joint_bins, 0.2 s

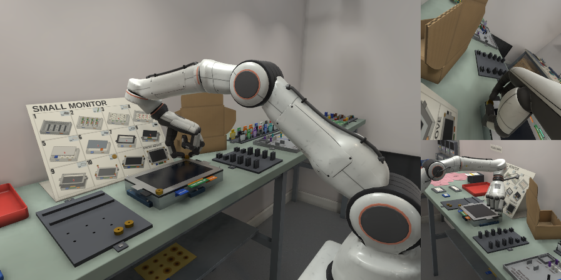R joints -7 43 56 -81 135 78, 678 -50 43, -2 -5 -100, -55 -83 5, 3, tips 25 49 154, 26 83 156, 9 64 89, -15 61 80, -31 59 72. Torso joints 355. Base. Camera 11 531 339, 66 -71 -25, -73 -68 -2

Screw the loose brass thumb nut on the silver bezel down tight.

131 142 104 103 171 111 4 127 125 129 127 132 130 128 128 128 128 128 128 128 128 128 128 128 128 128
